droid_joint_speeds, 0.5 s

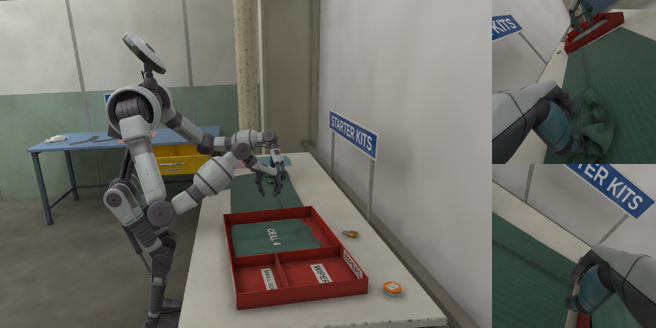R joints 31 25 -7 120 18 -88 19, 654 -261 915, 5 0 -100, 100 -1 5, 35, tips 21 30 153, 30 85 154, 6 85 154. L joints 54 32 -29 81 72 -76 -52, 753 208 831, 1 -2 -100, -34 94 -2, 56, tips 21 -20 153, 30 -96 154, 6 -96 155. Torso joints 511. Base. Camera 505 -1814 1539, 3 96 -29, 100 -4 -4

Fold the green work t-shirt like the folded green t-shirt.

[0.00, 0.00, 0.00, 0.00, 0.00, 0.00, 0.00, 0.71, 0.000, 0.000, 0.000, 0.000, 0.000, 0.000, 0.000, 0.000, 0.000, -0.21, 0.13, 0.05, 0.34, 0.00, 0.03, 0.14, 0.53, 0.000, 0.000, 0.000, 0.000, 0.000, 0.000, 0.000, 0.000, 0.000, 0.000, 0.000, 0.000, 0.000]
